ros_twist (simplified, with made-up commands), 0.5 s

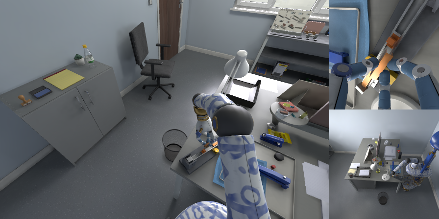R 478 205 86, -21 -42 -88, 41 78 -47, 14, tips 0 -18 147, 12 8 146, -10 7 146. Base. Head 31 46. Camera 9 193 764, 59 36 -72, 52 -85 0

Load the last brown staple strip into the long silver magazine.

twist: {linear: {x: -0.006, y: -0.010, z: 0.011}, angular: {x: 0.38, y: -0.28, z: 0.05}}
gripper: {position: 0.000}
thumb: {thumb_x: 0.000, thumb_y: 0.000, thumb_z: 0.000}
index: {index_x: 0.000, index_y: 0.000, index_z: 0.000}
middle: {middle_x: 0.000, middle_y: 0.000, middle_z: 0.000}
cmd_vel: {linear: {x: 0.000, y: 0.000}, angular: {z: 0.000}}
head: {pan: 0.00, tilt: 0.00}
